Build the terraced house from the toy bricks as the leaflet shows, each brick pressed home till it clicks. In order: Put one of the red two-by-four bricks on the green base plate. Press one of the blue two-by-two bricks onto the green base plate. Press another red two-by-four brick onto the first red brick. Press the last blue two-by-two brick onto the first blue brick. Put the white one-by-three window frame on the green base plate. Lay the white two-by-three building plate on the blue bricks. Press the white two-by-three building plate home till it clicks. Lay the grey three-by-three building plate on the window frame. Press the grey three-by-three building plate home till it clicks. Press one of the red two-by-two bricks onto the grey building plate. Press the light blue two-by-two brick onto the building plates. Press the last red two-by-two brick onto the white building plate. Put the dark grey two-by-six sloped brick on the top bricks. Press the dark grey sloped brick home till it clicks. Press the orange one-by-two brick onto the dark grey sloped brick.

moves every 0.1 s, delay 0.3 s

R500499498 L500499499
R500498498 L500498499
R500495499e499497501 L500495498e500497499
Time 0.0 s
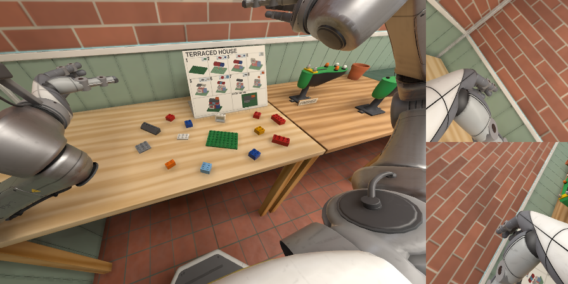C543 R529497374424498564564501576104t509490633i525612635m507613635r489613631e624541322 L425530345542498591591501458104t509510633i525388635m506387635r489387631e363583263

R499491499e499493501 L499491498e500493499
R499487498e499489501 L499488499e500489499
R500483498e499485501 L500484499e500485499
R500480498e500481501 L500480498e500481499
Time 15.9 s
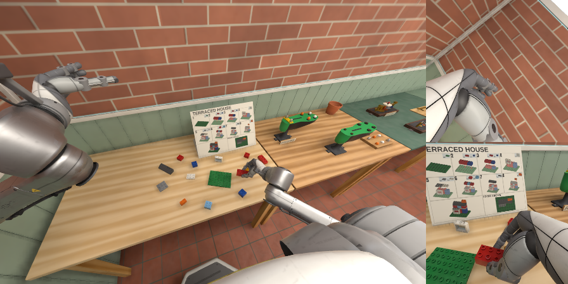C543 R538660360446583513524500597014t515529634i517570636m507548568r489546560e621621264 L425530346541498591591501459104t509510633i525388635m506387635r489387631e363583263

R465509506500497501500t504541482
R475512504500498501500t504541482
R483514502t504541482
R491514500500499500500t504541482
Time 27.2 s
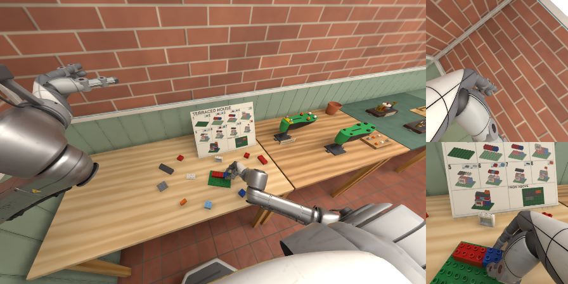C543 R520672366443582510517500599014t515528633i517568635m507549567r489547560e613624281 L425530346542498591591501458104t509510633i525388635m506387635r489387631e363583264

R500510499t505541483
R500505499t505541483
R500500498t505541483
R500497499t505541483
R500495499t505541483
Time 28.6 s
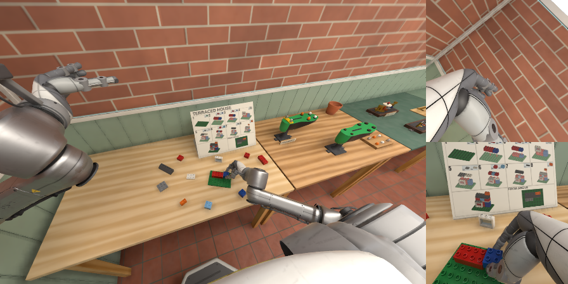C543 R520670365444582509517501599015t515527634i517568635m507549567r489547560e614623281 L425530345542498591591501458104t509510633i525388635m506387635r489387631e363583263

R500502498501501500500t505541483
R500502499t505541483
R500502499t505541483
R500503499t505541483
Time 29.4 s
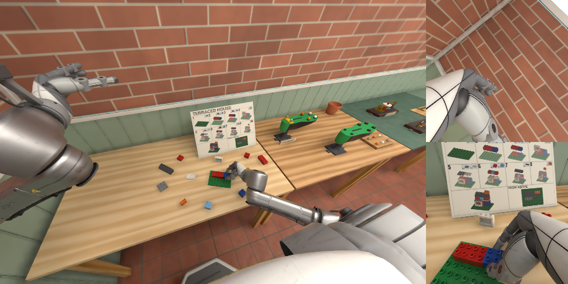C543 R520672365444582511518499598015t515527634i517568635m507549567r489547560e613625279 L425530345542498591591501458104t509510633i525388635m506387635r489387631e363583263

R500509499t505541483
Rt505541483
Rt505541483
Rt505541483
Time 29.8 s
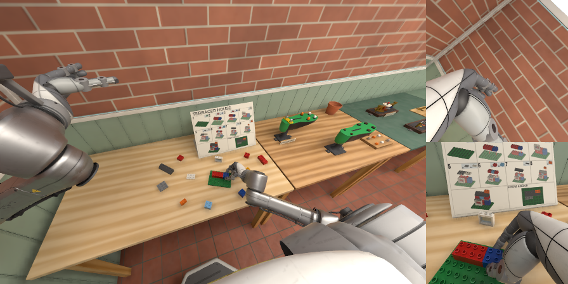C543 R520673365443582511518499598015t515527633i517568635m507549567r489547560e612625279 L425530346542498591591501458104t509510633i525388635m506387635r489387631e363583264

R500506499t503532490i505468486
R500503499t501511498i502488497
R500500499t500499500i499500500
R500499499i499501500
R500498499
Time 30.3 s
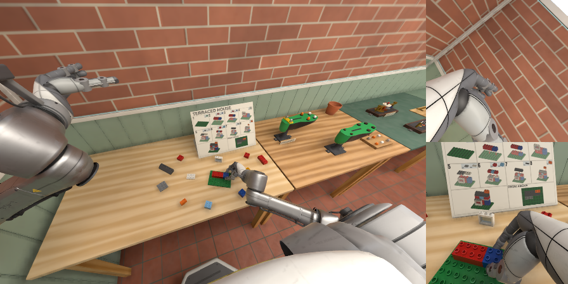C543 R520673365444582511518499598015t515527634i518568635m507549567r489547560e612625279 L425530346542498591591501458104t509510633i525388635m506387635r489387631e363583264

R500493498t500501500i500501500
R501485499t500498499i501502499
R507477502500503500500t499496499i500508499m500499504r500499503
R515472506500508500500t499493500i500511500m500499506r500497506e509491505
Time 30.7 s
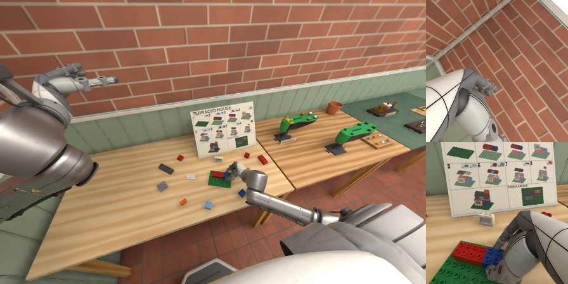C543 R520673365444582511518499598019t514524634i517570636m507549567r489547560e613625279 L425530346542498591591501458104t509510633i525388635m506387635r489387631e363583263

R529475512500514500500t499492501i499512501m500500506r500497507e510492500
R542481519500518500500t499494501i499509501m499500507r500498507e508495494
R549488522500523501500m499500506e502501490
R552493523500526501500t500499500m500499505r500500503e497506491
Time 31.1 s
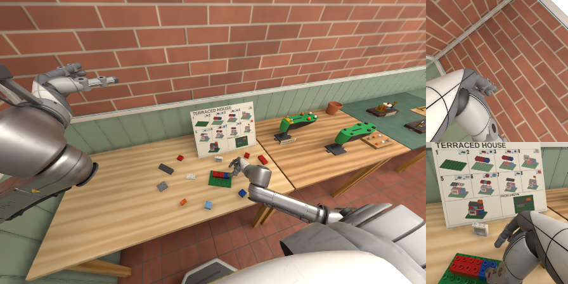C543 R525662367445582516526499596028t513519633i517580635m507547572r489545565e616622280 L425530345542498591591501458104t509510633i525388635m506387635r489387631e363583263

R551497523501527500500i500501499e491510494
R550500523501527499500r500500501e487512498
R549502522500526499500e486511502
R547504521500525500500e486510506
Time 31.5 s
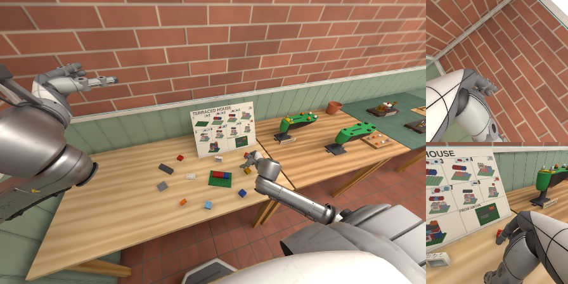C543 R547658378452581533558500582036t513514634i516586636m507547579r489543570e618621276 L425530345542498591591501458104t509510633i525388635m506387635r489387631e363583263

R542506519501521500500e488508508
R536508517501516499500e490506508
R528511513500512499500e491504507
R521513509500509500500e491504506
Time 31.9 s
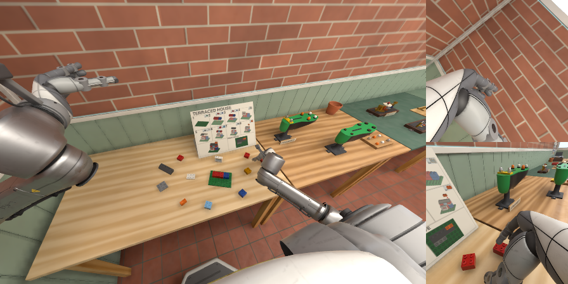C543 R569659388467581549584501555036t513515634i516587635m507547580r489543571e613625276 L425530345542498591591501458104t509510633i525388635m506387635r489387631e363583263

R511513505500506500500e492505503
R504511502
R501506500
R500502499
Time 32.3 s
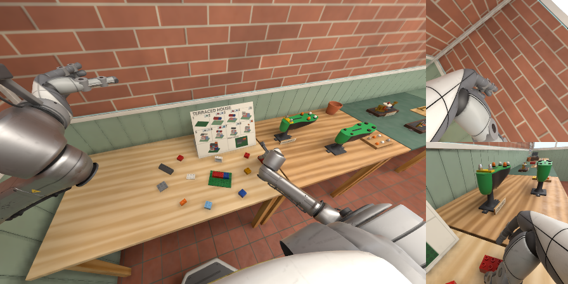C543 R580665394476581553591501541036t513515634i516587635m507547580r489543571e610627278 L425530345542498591591501458104t509510633i525388635m506387635r489387631e363583263

hold
hold
R499503498i500498500
R498507498501501500500t501504500i500495500
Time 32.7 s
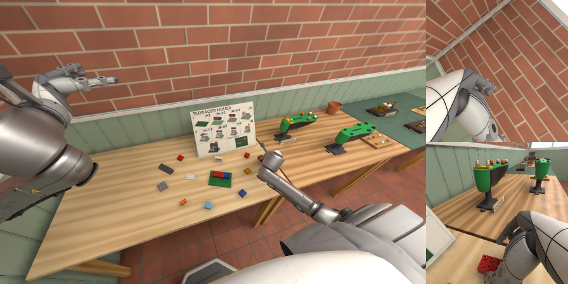C543 R581667394477581553592501539036t513515634i516587635m507547580r489543571e609628278 L425530345542498591591501458104t509510633i525388635m506387635r489387631e363583263

R498510498
R500512499i500495500
R500511499t500502500i500496500
R500508499t500502500i500496500
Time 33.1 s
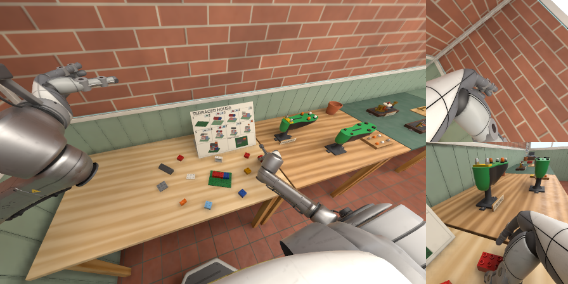C543 R580670394477581554592500539032t513516634i516584635m507547580r489543571e608629278 L425530345542498591591501458104t509510633i525388635m506387635r489387631e363583263

R500504499t500503500i500496500
Rt501504500i500496500
Rt501504500i500496500
Rt501504500i500496500
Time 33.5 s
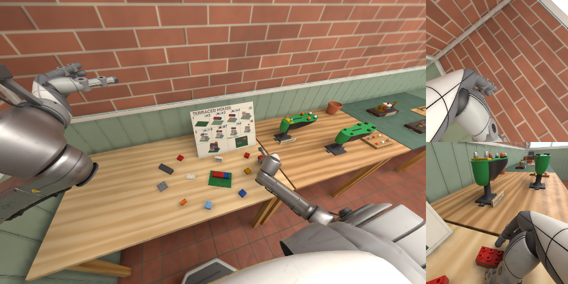C543 R581674394477581554592500539027t513519634i516579635m507547580r489543571e606631277 L425530345542498591591501458104t509510633i525388635m506387635r489387631e363583263

Rt501504500i500496500
Rt501504500i500496500
Rt501504500i500496500
Rt501504500i500496500
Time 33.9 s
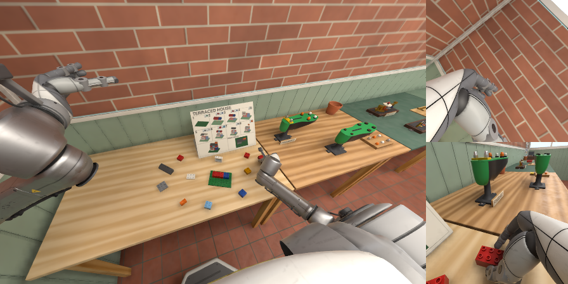C543 R581674394477581554592500539020t514524634i516574635m507547580r489543571e606631277 L425530345542498591591501458104t509510633i525388635m506387635r489387631e363583263

Rt501514497i502486496m500500499r500500499
Rt503529490i505472489m500500497r500500497
R500498499t505541482i508461480m500500496
R500491499t505540483i506462481r500500497e504496504
R498483498500499499500t505540483i506460480m500500497r500500497
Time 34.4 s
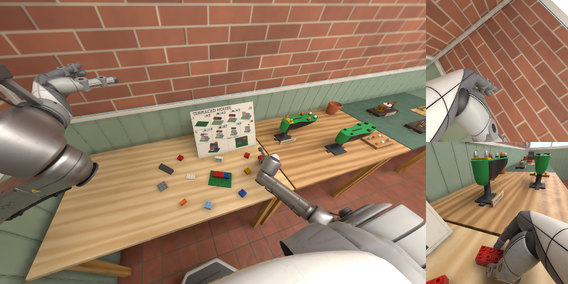C543 R581674394477581554592500539015t515528634i517570635m507547579r489543570e606631277 L425530345542498591591501458104t509510633i525388635m506387635r489387631e363583263

R491477495500496500500t505540482m500500497r500500497
R482473492500492500500t505540482m500500497r500500497
R469475487500487500500t505540482m500500497r500501497e510493500
R457482483500483500500t504539483m500500497r500501497e509494500
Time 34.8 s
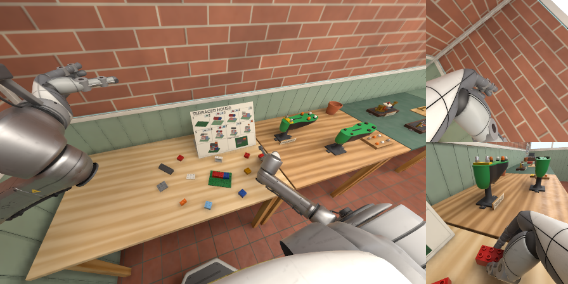C543 R580670394477581554592500540013t515529634i516570635m507547575r489543566e607629277 L425530345542498591591501458104t509510633i525388635m506387635r489387631e363583263

R450488480500479500500t504539483m500500497e508495500
R447493479500476501500t504539483m500501497r500501498e507494501
R447496479500474501500t504540483e507493503
R448498479500474501500t504540483m500501499r500501499e506492508
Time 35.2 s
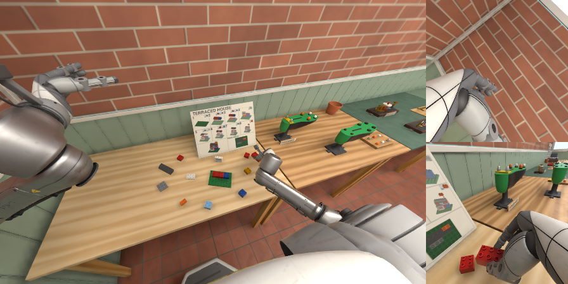C543 R564660388466581548581499558013t515530634i516570635m507547571r489544562e611627277 L425530345542498591591501458104t509510633i525388635m506387635r489387631e363583263

R447500479500474501500t504539483m500501499r500502499e504492512
R447500480500475501500t504539483e501493516
R450501481500478501500t504539483
R455502483500481501500t504540483
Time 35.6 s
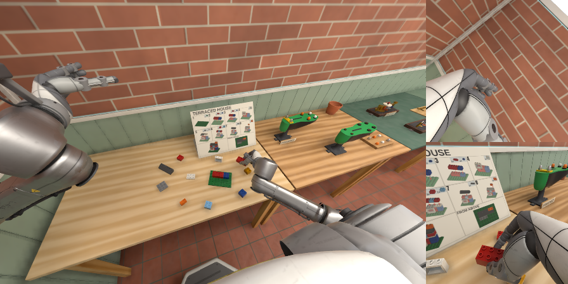C543 R540659378451581532554500584013t515530634i516570635m507548568r489546561e614624278 L425530345542498591591501458104t509510633i525388635m506387635r489387631e363583263

R460502485499484501500t504540483
R466504486499488500500t504539483e490502515
R474506489500492500500t504539483e490504510
R481508492500495501500t504539483e490505505
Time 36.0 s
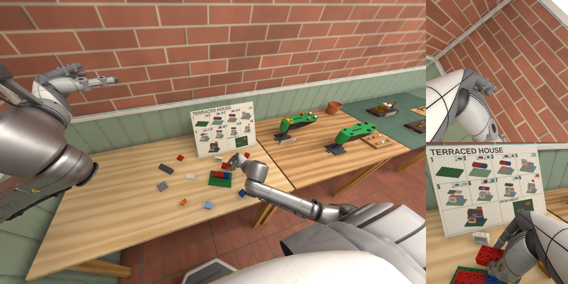C543 R519660370443581515526500597014t515530634i516570635m507549568r489547560e613623283 L425530345542498591591501459104t509510633i525388635m506387635r489387631e363583263

R490509495500497501500t504539483
R497508498t504539483
R500505499t504539483
Rt504539483
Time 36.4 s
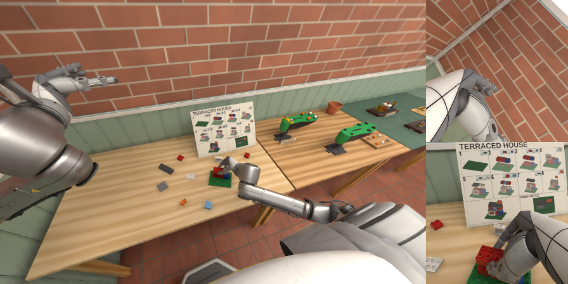C543 R509664366442581509515500599014t515530634i516570635m507549568r489547560e609625287 L425530345542498591591501458104t509510633i525388635m506387635r489387631e363583263

R500499499t503539483
Rt503539483
Rt503539483
R500500499t503539483
R500502499501500500500t503539482
R500502499t503539482
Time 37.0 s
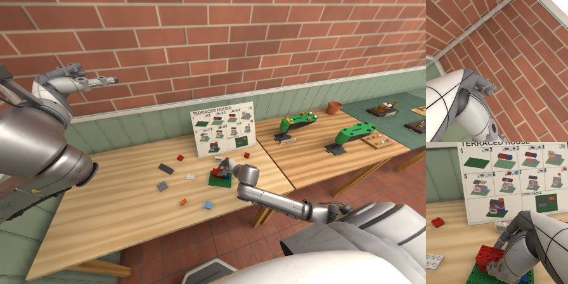C543 R508666366441581508514500599014t515530634i516570635m507549568r489547560e608626286 L425530345542498591591501458104t509510633i525388635m506387635r489387631e363583263

R500502499t503539483
R500502499t503539483
R500502499t503539483
R501503499t503539483
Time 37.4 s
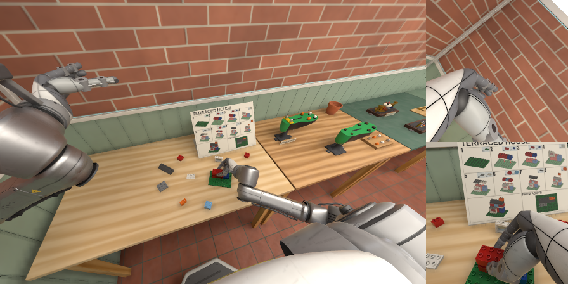C543 R508666366441581509514499599014t515530634i516570635m507549568r489547560e607626286 L425530345542498591591501458104t509510633i525388635m506387635r489387631e363583263

R501505499t503539483
R500509499t503539483
R501513499t503539483
R501514499t505540482
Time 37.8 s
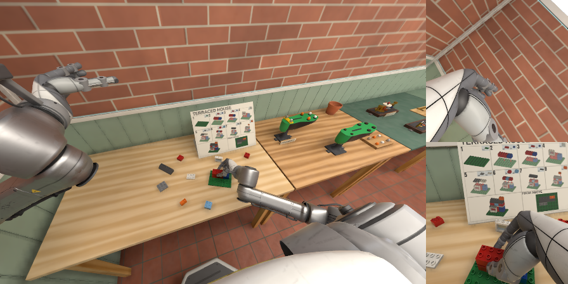C543 R508668366441580509514499599014t515530634i516570635m507549568r489547560e607627285 L425530345542498591591501458104t509510633i525388635m506387635r489387631e363583263

Rt505540482i508460480
Rt505540482
Rt505539482
R501509500t503531489i505469487
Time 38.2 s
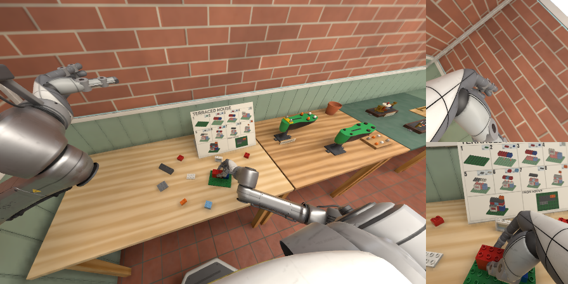C543 R508669367441580510514498599013t515530633i516570635m507549568r489547560e606628285 L425530346542498591591501458104t509510633i525388635m506387635r489387631e363583264

R501504500t501511497i502489497
R500500499t500501500i499500500
R500499499t500499500i499501500
R500498499500499500500i499501500
R500493499
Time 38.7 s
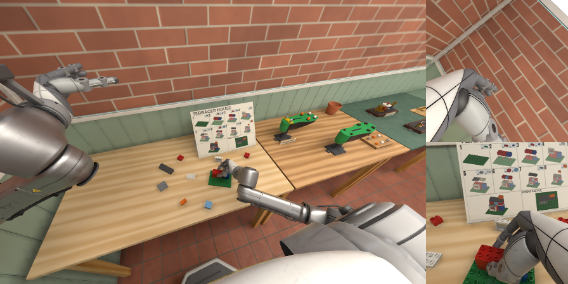C543 R508669367441580509515499599015t515529634i518571635m507549568r489547560e606628285 L425530346542498591591501458104t509510633i525388635m506387635r489387631e363583264

R501487498t500498500i500502500
R505481495500503500500t499494500i500507500m500499504r500498503e506495503
R510478490500506499500t498490500i499511500m500499506r500497507e507496496
R519482481500511499500t498490500i499511500m500500506r500497507e506502481
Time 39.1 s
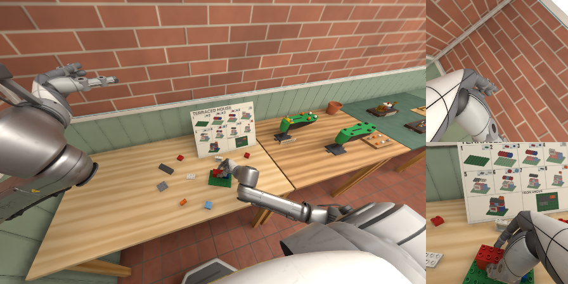C543 R508667366441580509514500599018t515527634i517573635m507549568r489547560e607627285 L425530345542498591591501458104t509510633i525388635m506387635r489387631e363583263

R527488473500516498500i500507500m499500507r500499506e504508467
R531494469499520498500i500503500m499500506r500500504e499513459
R532497468499523498500m500499505r500500503e493514456
R531501469499523498500e490513457
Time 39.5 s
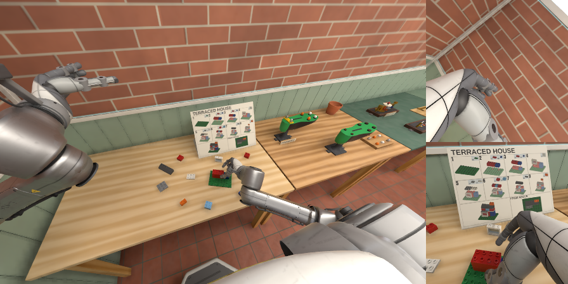C543 R515659360444581516527499596033t513517634i516585635m507548574r489544567e610626281 L425530345542498591591501458104t509510633i525388635m506387635r489387631e363583263

R530504470499522498500e489511459
R528507473498520498500e489508463
R524509477499516498500e491505469
R517513483499512498500
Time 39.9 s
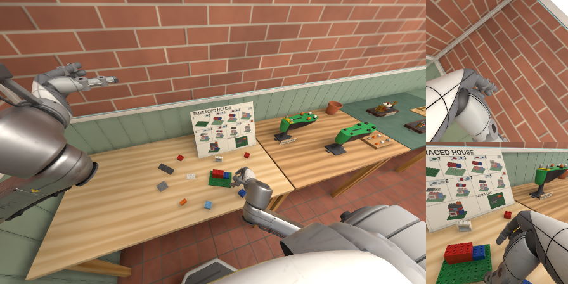C543 R529658348454583532556500583036t513515634i516587635m507547580r489544571e609631262 L425530346542498591591501458104t509510633i525388635m506387635r489387631e363583263

R512516488499508499500
R506514494500505500500
R502511497
R501506498
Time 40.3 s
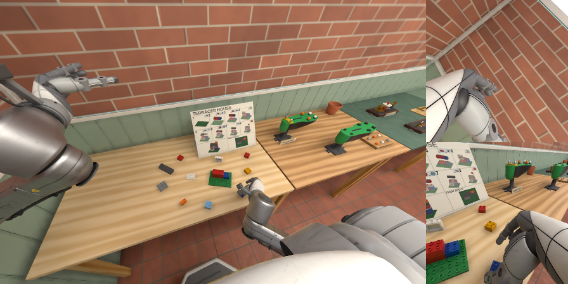C543 R539663340464584539573500568036t513515634i516587635m507547580r489544571e606633248 L425530346542498591591501458104t509510633i525388635m506387635r489387631e363583263

hold
hold
hold
R499503500t500503500i500496500
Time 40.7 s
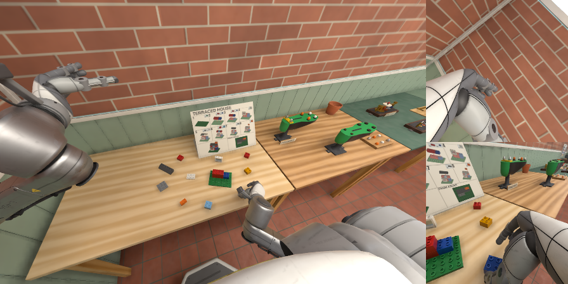C543 R540667339465584540575500566036t513515634i516587635m507547580r489544571e605634244 L425530346542498591591501458104t509510633i525388635m506387635r489387631e363583263

R499508500t501504500i500495500
R500512499499501500500i500495500e499501502
R500513499t500503500i500495500
R500511499i500495500
R500508499t500503500i500495500
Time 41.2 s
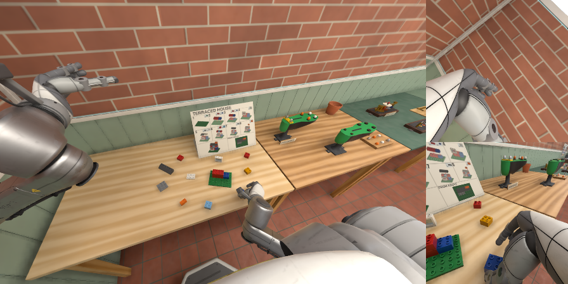C543 R540669339465584540575500566032t513517634i516584635m507547580r489544571e604634244 L425530346542498591591501458104t509510633i525388635m506387635r489387631e363583263

R501504499t500503500i500495500
Rt501504500i500495500
Rt501504500i500495500
Rt501504500i500494500
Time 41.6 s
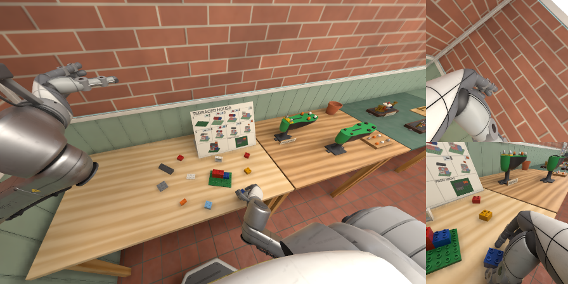C543 R540674339465585540576500565026t514520634i516578636m507547580r489544571e604634244 L425530346542498591591501458104t509510633i525388635m506387635r489387631e363583263

Rt500504500i500494500
Ri500494500
Rt500507499i501491498
Rt502524493i504476490m500500497r500500498
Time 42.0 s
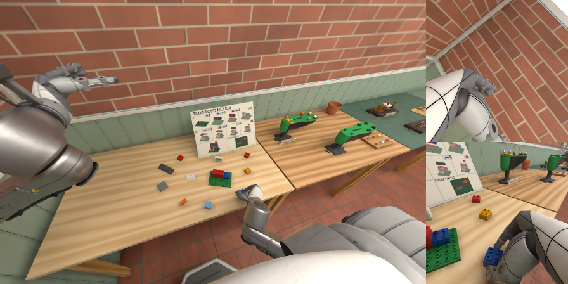C543 R540674339465585540576500565018t514525634i516572636m507547580r489544571e604634244 L425530346542498591591501458104t509510633i525388635m506387635r489387631e363583263

Rt504539485i507464482r500500497
Rt505543482i508462480m500500496r500500497
Rt505544482i508461480m500500497r500500497
R500493499t505543482i508461479m500500497r500500497
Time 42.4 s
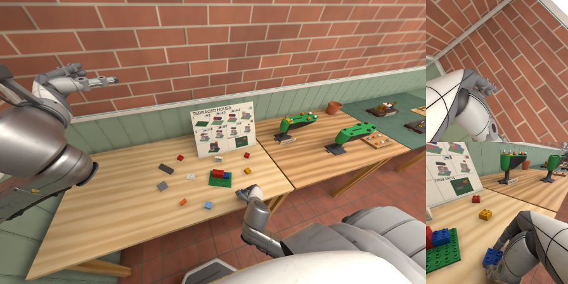C543 R540674339465585540576500565016t514525634i516568635m507547579r489544570e604634244 L425530346542498591591501458104t509510633i525388635m506387635r489387631e363583263

R500485500501499500500t505542482m500500497r500500497
R499476502500495500500t505542482m500500497r500501497e510495511
R497470505500490500500t505542482m500500497r500501497e518490520
R492469513500484500500t505542482m500500497r500501497
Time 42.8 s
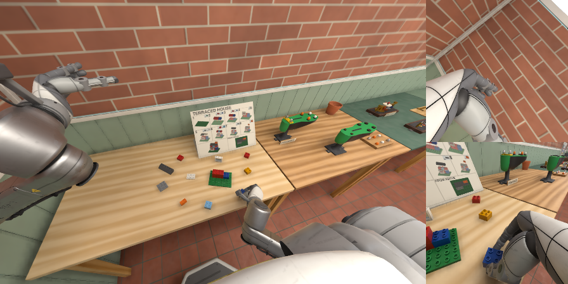C543 R540673339465585540576500565014t515527634i517568635m507547575r489544566e604634244 L425530346542498591591501458104t509510633i525388635m506387635r489387631e363583263

R487473521499480500500t505542482m500500497
R482481529499478500500t505542482m500501497r500501498
R479489533499476500500t505542482e518480553
R478496534499477501500t505542482r500501499e515478553
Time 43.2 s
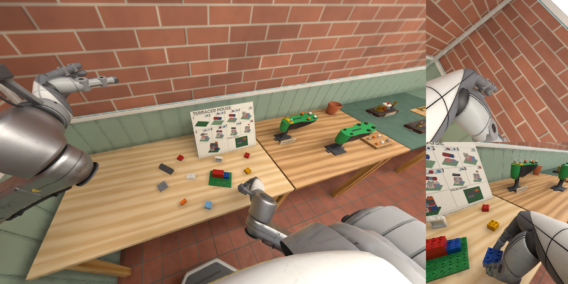C543 R538661342460585534565500576014t515527634i517568635m507547571r489545562e610630252 L425530346542498591591501458104t509510633i525388635m506387635r489387631e363583263

R478501533499479501500t505542482m500501499e508479550
R481505529499482500500t505542482
R485509524500486500500t505542482
R491514514500492501500t505542482
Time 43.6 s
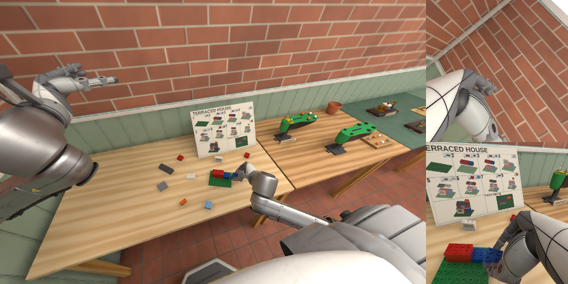C543 R528656355451585517535502594015t515527634i517568635m507548568r489546560e617622273 L425530346542498591591501458104t509510633i525388635m506387635r489387631e363583263

R496517504500497501500t505542482
R499514499t505542482
R500509499t505542482
R500505499500500500500t505542482
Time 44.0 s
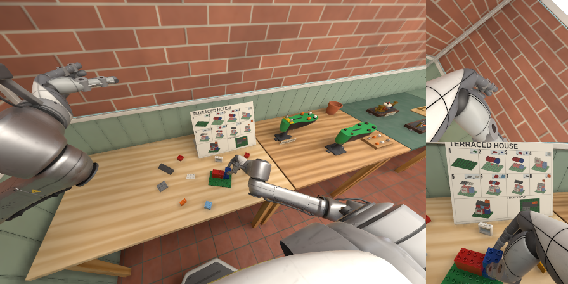C543 R521661365448585505515503599015t515527634i517568635m507549567r489546560e617618286 L425530345542498591591501458104t509510633i525388635m506387635r489387631e363583263

Rt505542482
Rt505542482
Rt505542482
Rt505542482
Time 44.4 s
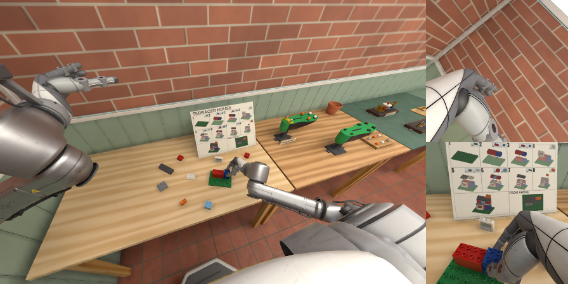C543 R521665365448585505514503599015t515527634i517568635m507549567r489546560e616620285 L425530345542498591591501458104t509510633i525388635m506387635r489387631e363583263

R499500499501500500500t505542482
R497502500t505542482
R498502500t505542482
R499501499t505542482
R500502499t505542482
